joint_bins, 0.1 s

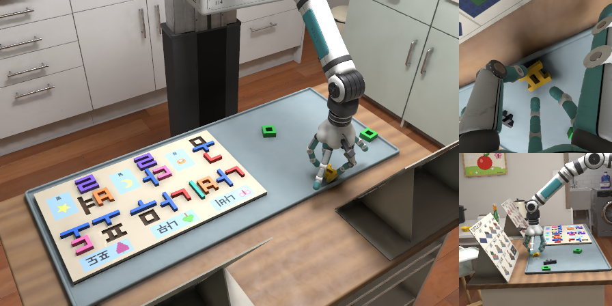R joints -1 71 58 0 51 164, 745 15 848, 0 0 -100, -95 -30 0, 51, tips 0 -34 147, 111 -36 130, 20 27 147, -20 27 147, -113 -36 129. Torso joints 785. Base. Camera 1476 -678 1698, -68 35 -65, 45 89 1

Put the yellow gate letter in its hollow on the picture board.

128 131 125 128 128 128 83 128 128 128 128 128 128 128 128 128 128 128 128 128 128 128 128 128 128 128
